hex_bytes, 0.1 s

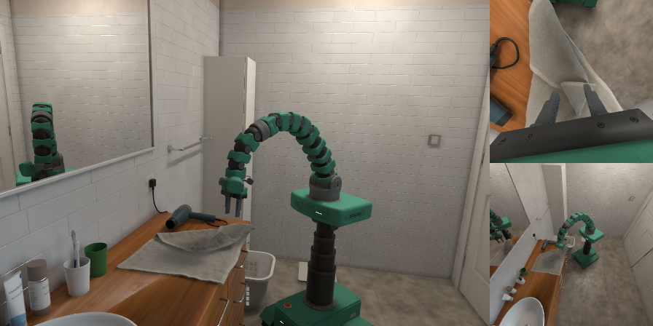R -39 487 1308, -5 100 -4, 78 2 -63, 46. Camera 799, 1 20 98, 100 -3 0

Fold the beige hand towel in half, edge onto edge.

7157CE8798047F87C3947
